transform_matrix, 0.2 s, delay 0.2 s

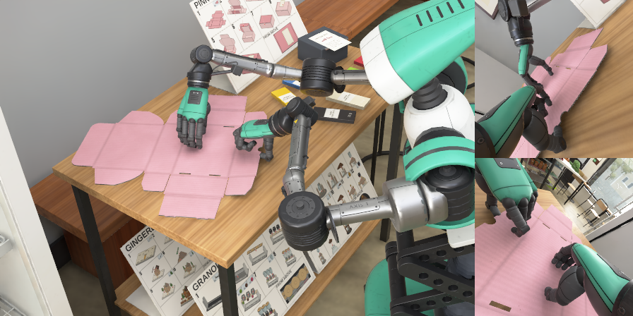R 699 -153 17, 2 0 -100, 10 99 1, 48, tips 10 15 123, 19 79 125, 4 77 125, -12 79 122, -28 81 109. L 559 -98 6, 25 4 -97, -89 40 -21, 29, tips 17 -16 107, 16 -75 107, 6 -44 74, -10 -40 66, -21 -39 60. Base. Camera 372 1216 1040, 13 -78 -62, -99 -12 -6
right matrix: -0.994 0.104 0.024 0.699 0.104 0.995 0.005 -0.153 -0.023 0.007 -1.000 0.017; gripper: 0.048; thumb: 0.010 0.015 0.123; index: 0.019 0.079 0.125; middle: 0.004 0.077 0.125; ring: -0.012 0.079 0.122; little: -0.028 0.081 0.109
left matrix: -0.378 -0.891 0.251 0.559 -0.916 0.400 0.040 -0.098 -0.136 -0.214 -0.967 0.006; gripper: 0.029; thumb: 0.017 -0.016 0.107; index: 0.016 -0.075 0.107; middle: 0.006 -0.044 0.074; ring: -0.010 -0.040 0.066; little: -0.021 -0.039 0.060
base: 0.000 0.000 0.000

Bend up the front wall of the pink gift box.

right matrix: -0.995 0.099 -0.001 0.699 0.099 0.995 0.004 -0.155 0.001 0.003 -1.000 -0.007; gripper: 0.033; thumb: 0.015 0.020 0.123; index: 0.021 0.077 0.125
left matrix: -0.374 -0.893 0.250 0.572 -0.917 0.396 0.042 -0.098 -0.136 -0.214 -0.967 0.016; gripper: 0.013; thumb: 0.014 -0.024 0.104; index: 0.016 -0.075 0.108; middle: 0.006 -0.044 0.075
